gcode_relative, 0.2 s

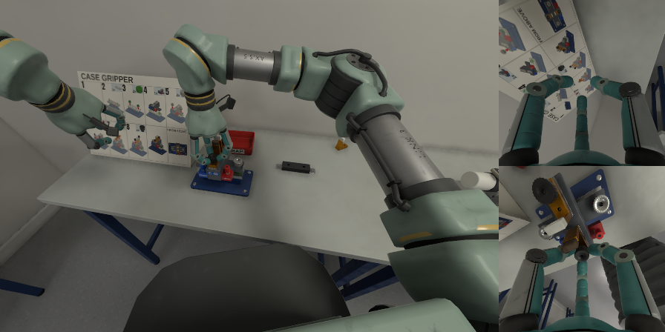R 473 35 161, 0 0 -100, -96 -26 0, 23, tips 0 -20 146, 16 10 146, -17 10 146. L 546 295 219, 55 7 -83, -84 12 -54, 32, tips 0 24 147, 21 -12 147, -21 -12 147. Base. Camera 106 -10 495, 68 -10 -72, -15 -99 0

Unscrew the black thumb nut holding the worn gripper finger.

T1 G91 G1 X0.0 Y0.0 Z-1.0 A0.0 B0.0 C2.6 S6.0
T1 M100 (thumb) 0.0 2.2 -2.8
T1 M100 (index) -6.0 -3.1 -3.8
T1 M100 (middle) 4.9 -3.0 -3.8
T2 G91 G1 X0.0 Y0.0 Z0.0 A0.0 B0.0 C0.0 S31.9
